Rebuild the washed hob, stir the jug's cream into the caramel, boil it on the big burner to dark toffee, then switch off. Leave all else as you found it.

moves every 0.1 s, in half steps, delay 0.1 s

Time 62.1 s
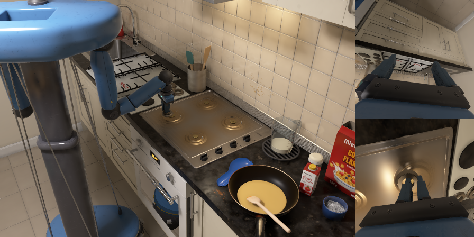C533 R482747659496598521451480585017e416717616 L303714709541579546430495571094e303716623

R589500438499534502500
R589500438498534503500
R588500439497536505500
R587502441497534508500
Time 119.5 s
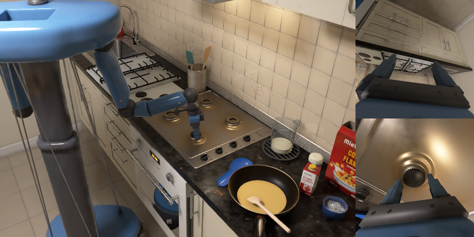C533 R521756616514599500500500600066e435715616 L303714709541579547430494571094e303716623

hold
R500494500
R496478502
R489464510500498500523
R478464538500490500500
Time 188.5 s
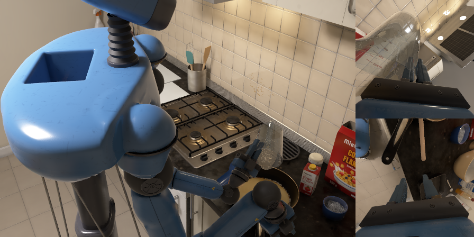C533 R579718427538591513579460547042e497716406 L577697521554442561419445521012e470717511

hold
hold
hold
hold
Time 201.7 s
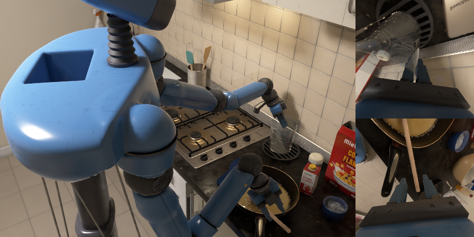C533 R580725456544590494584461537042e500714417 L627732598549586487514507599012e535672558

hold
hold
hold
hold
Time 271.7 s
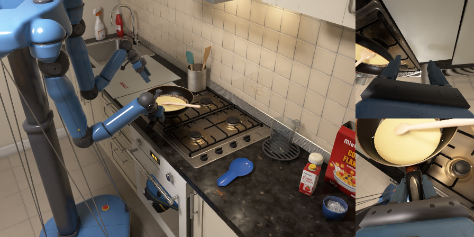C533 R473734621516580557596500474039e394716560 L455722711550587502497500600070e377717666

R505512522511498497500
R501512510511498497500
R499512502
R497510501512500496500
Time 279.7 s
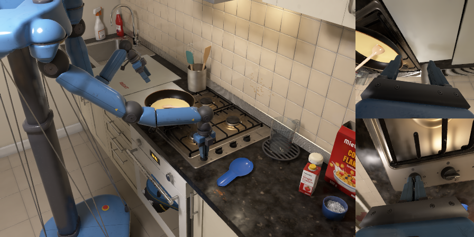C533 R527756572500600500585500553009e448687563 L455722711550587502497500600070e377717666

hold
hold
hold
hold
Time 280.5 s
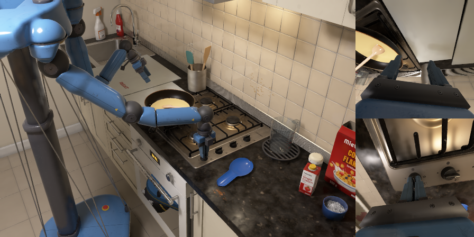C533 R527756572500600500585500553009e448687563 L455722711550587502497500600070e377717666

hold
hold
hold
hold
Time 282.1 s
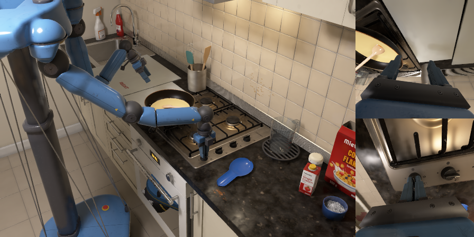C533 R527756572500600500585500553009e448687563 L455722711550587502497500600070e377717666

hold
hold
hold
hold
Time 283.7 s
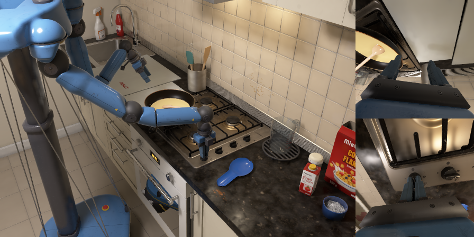C533 R527756572500600500585500553009e448687563 L455722711550587502497500600070e377717666

hold
hold
hold
hold
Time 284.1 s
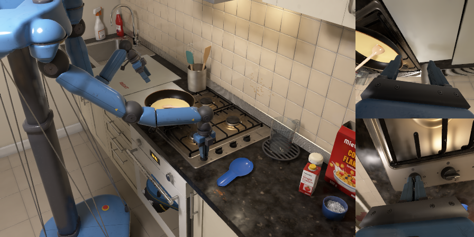C533 R527756572500600500585500553009e448687563 L455722711550587502497500600070e377717666

hold
hold
hold
hold
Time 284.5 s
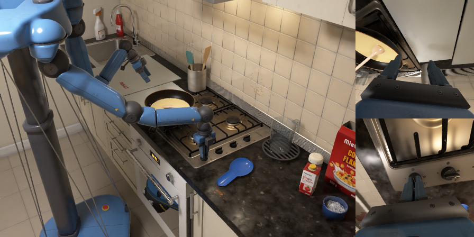C533 R527756572500600500585500553009e448687563 L455722711550587502497500600070e377717666

hold
R500500500
R500504500
R500510500
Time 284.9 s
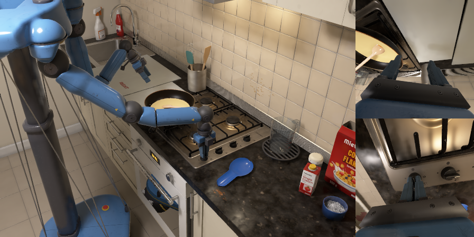C533 R527756572500600500585500553009e448687563 L455722711550587502497500600070e377717666

R500516500
R500518500
hold
hold
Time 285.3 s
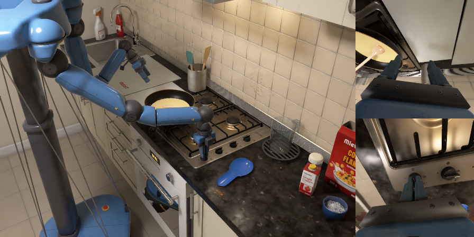C533 R527756572500600500585500553009e449686563 L454722711550587502497500600070e377717666

hold
hold
hold
hold
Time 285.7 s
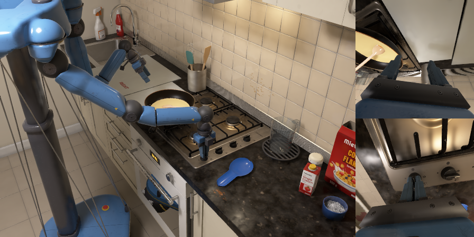C533 R527756572500600500585500553009e449686563 L454722711550587502497500600070e377717666

R500516500
hold
hold
hold
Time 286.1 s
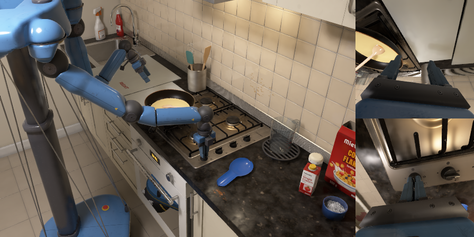C533 R527756572500600500585500553009e449686563 L454722711550587502497500600070e377717666

R500518500
hold
hold
R501516498500510500500
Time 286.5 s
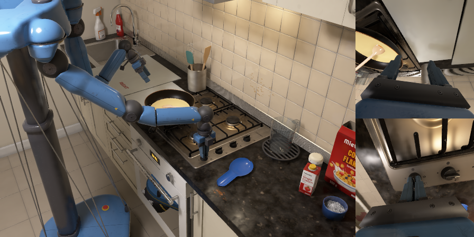C533 R527756572500600500585500553009e449686563 L454722711550587502497500600070e377717666

R503516499500526500500
R503516499500548500500
R503516499500566500500
R501516498500580500500
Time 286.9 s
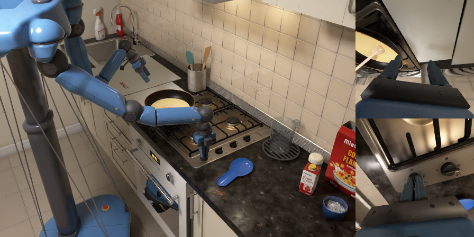C533 R527756572500600500591500541009e449686563 L454722711550587502497500600070e377717666

R501516498500590500500
R501516498500594500500
R501516498500592500500
R501516498500586500500
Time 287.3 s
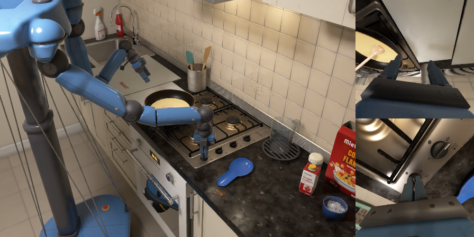C533 R527756572500600500598500482009e449686563 L454722711550587502497500600070e377717666

R501516498500578500500
R500516500500562500500
R500516500500548500500
R498516499500534500500
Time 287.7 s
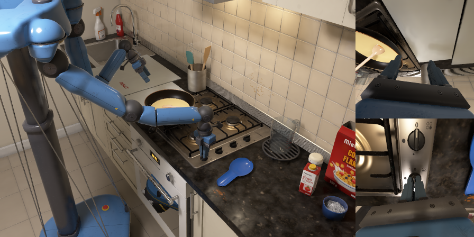C533 R527756572500600500567500426009e449686563 L454722711550587502497500600070e377717666

R498516499500524500500
hold
hold
hold
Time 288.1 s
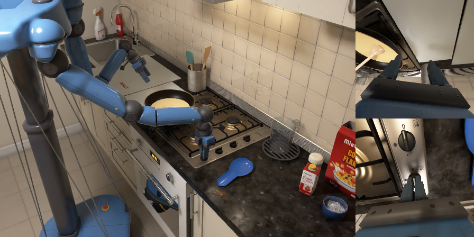C533 R528756572500600500553500415009e449686563 L454722711550587502497500600070e377717666

R498512499
R498508499500504500525
hold
hold
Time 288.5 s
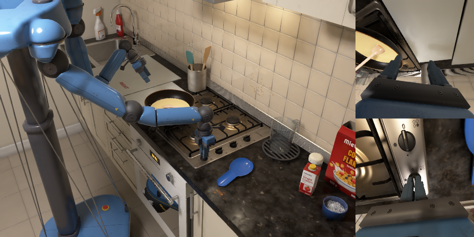C533 R528756572500600500553500415009e449687563 L454722711550587502497500600070e377717666

hold
hold
hold
R502498501
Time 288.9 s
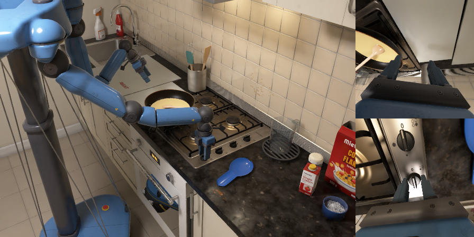C533 R527757572500600500552500415034e449687563 L455722711550587502497500600070e377717666

R500476500500500500500
R497452501
R496430502
R490418508503496499522
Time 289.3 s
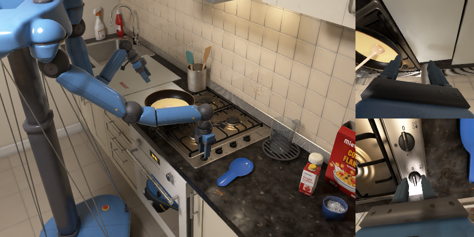C533 R527752572500600500552500415034e448688563 L455722711550587502497500600070e377717666

R467430526508486495500
R442452544514478490500
R429468552517474487500
R426476557519474488500
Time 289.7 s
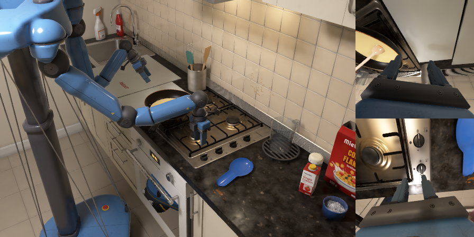C533 R521737578505600506560502420042e440695563 L455722711550587502497500600070e377717666

R426480557519472488500
R426480557517472487500
R426480557517472487500
R426480557519472488500
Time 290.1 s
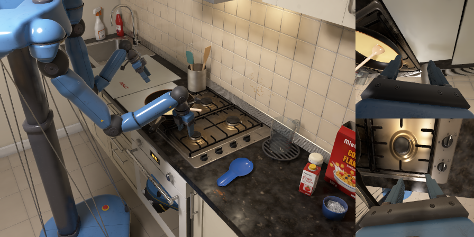C533 R505731590512597521575505434056e425705563 L454722711550587502497500600070e377717666

R425480559519472488500
R425480559519472488500
R425478559519472488500
R426480557519472488500
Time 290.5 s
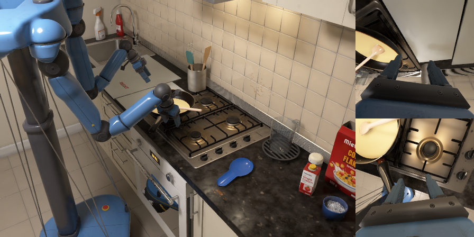C533 R488727603515592537588505452056e412711563 L455722711550587502497500600070e377717666

R431490553516474489500
R441502545515478491500
R466516528510488495500
R488526511504496498500
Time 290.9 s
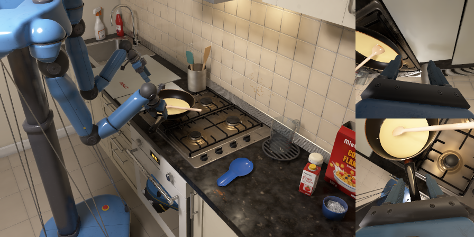C533 R473724614515585551596501470056e400715561 L455722711550587502497500600070e377717666

R498520503
hold
hold
hold
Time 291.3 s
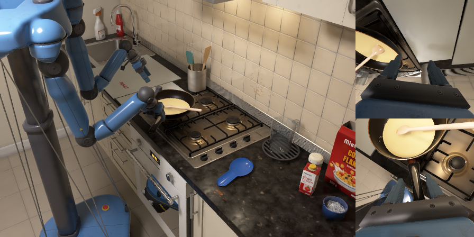C533 R472728616515584552596501472056e397716560 L455722711550587502497500600070e377717666

R504512509500498500500
R506526520501496498500
R507532523499496497500
R505534522
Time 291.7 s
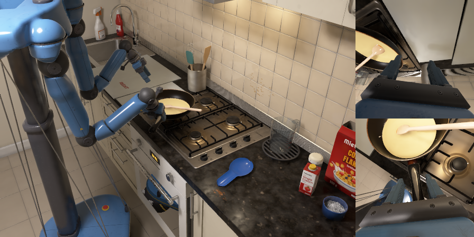C533 R472730617514584553596501473056e397715561 L454722711550587502497500600070e377717666

R505534522500500500500
R505534522
R505528518
R505522515
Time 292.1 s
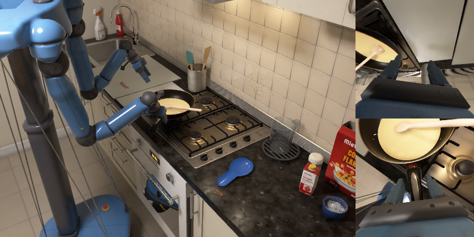C533 R474738622514584553597500474056e396715561 L455722711550587502497500600070e377717666

R502512508
hold
R500500500
R500500500500500500460
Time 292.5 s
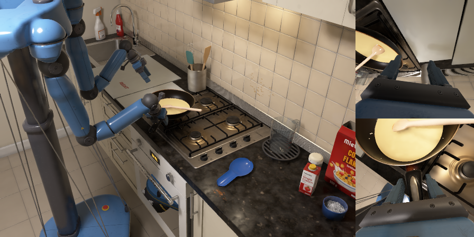C533 R474742625514584553597500474056e397715562 L455722711550587502497500600070e377717666

R500500500500500500460
R500500500500500500460
hold
R500498500500500500460
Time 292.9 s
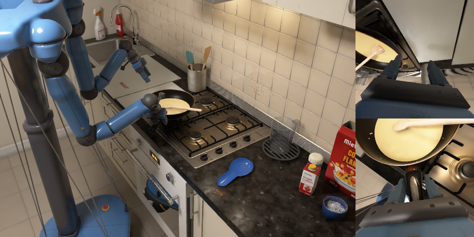C533 R474742625514584553597500474042e397715562 L455722711550587502497500600070e377717666

R500498500500500500490
R500498500500500500490
R500498500500500500490
hold
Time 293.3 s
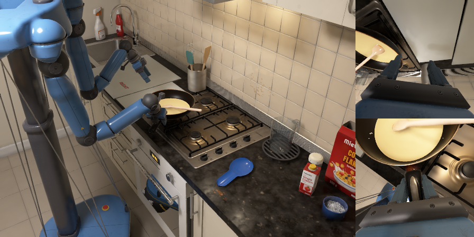C533 R474742625514584553597500474038e397715562 L455722711550587502497500600070e377717666

hold
hold
hold
R500492500506500499500
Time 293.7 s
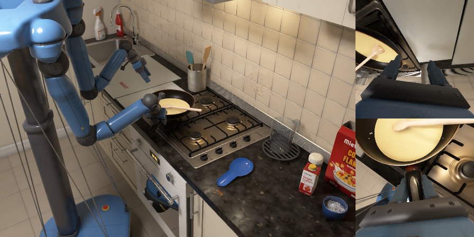C533 R474742625514584553597500474038e397715562 L455722711550587502497500600070e377717666

R499486502511500497500
R501478503514500497500
R499472502512500496500
R501456503515500495500
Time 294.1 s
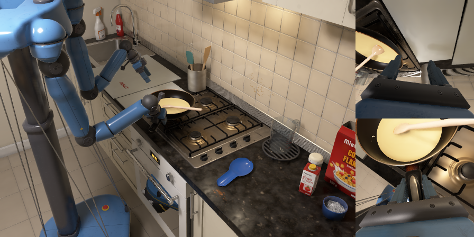C533 R474741625515582556597500474038e396716561 L455722711550587502497500600070e377717666

R503444502
R512442481
R521456459
R534474446
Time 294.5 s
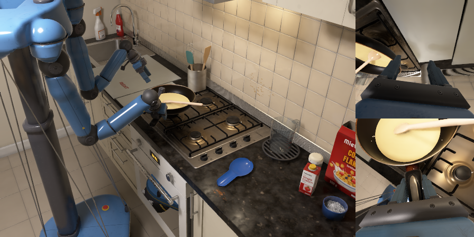C533 R476732624514581557597500475038e399715562 L455722711550587502497500600070e377717666

R540486440
R540492436
R539492435
R539490437
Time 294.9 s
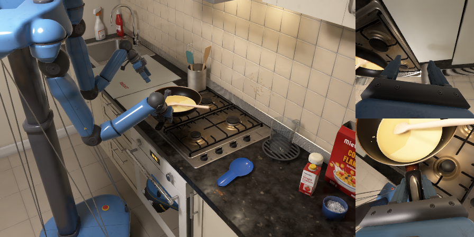C533 R484730610514581557597501475038e404714560 L455722711550587502497500600070e377717666

R538492436 L498500496500498500460
R539492437 L504504479498494503460
R538492436 L512510455495486508460
R540490436 L520518430490478512464
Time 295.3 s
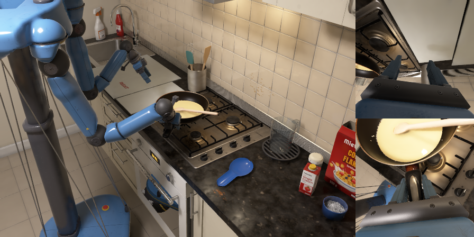C533 R493730596514581557597501475038e410712557 L455723709549587502494501600060e377717666

R539490437 L526524413489474514500
R534490441 L529526405488472516500
R529490450 L527526404485472517500
R523490463 L527526404485470517500
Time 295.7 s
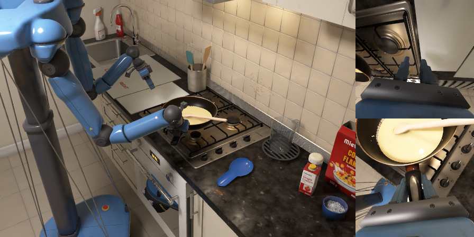C533 R502731582514581557597501475038e418709553 L462728692538592503475507597025e377717664

R516490475 L528526407488470516500
R506490487 L526530413488474516500
L526534422489480517500
L519542439494488520500
